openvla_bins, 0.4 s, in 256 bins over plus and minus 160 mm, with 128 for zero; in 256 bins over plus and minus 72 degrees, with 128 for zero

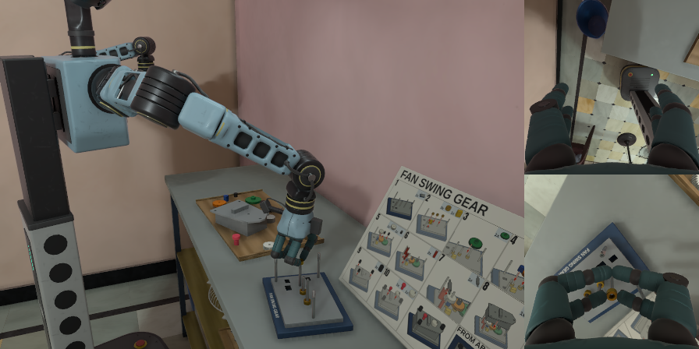R 65 195 941, -9 93 37, 51 -27 81, 0, tips 19 -6 109, 19 8 108, -19 14 109, -19 -14 109. L -426 -258 1629, 1 95 31, 57 25 -78, 112, tips 19 66 131, 19 -66 131, -19 -66 131, -19 66 131. Base. Camera 555, -1 -95 -31

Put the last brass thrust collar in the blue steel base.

128 131 129 128 128 128 0 128 128 128 128 128 128 128 128 128 128 128 128 128 128 128 128 128 128 255 128 128 128 128 128 128 128 128 128 128 128 128 128 128 128
